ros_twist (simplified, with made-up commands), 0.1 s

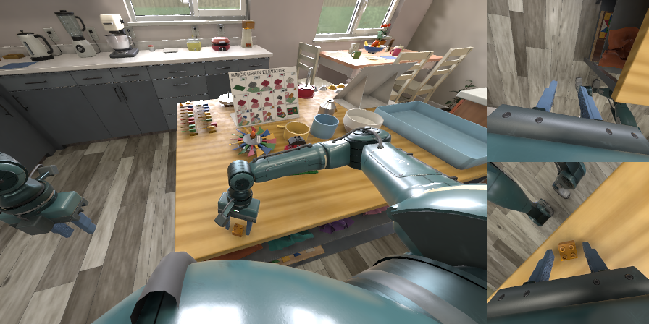R 333 -93 827, -15 10 -98, 58 82 0, 56. L 417 294 931, 0 1 -100, -17 -99 -1, 41. Base. Head -20 44. Camera 107 -28 1338, 68 -25 -69, -34 -94 0

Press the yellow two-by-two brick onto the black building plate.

right_twist: {linear: {x: -0.002, y: 0.003, z: -0.010}, angular: {x: 0.00, y: 0.00, z: 0.00}}
right_gripper: {position: 0.056}
left_twist: {linear: {x: 0.000, y: 0.000, z: 0.000}, angular: {x: 0.00, y: 0.00, z: 0.00}}
left_gripper: {position: 0.041}
cmd_vel: {linear: {x: 0.000, y: 0.000}, angular: {z: 0.00}}
head: {pan: 0.00, tilt: 0.00}
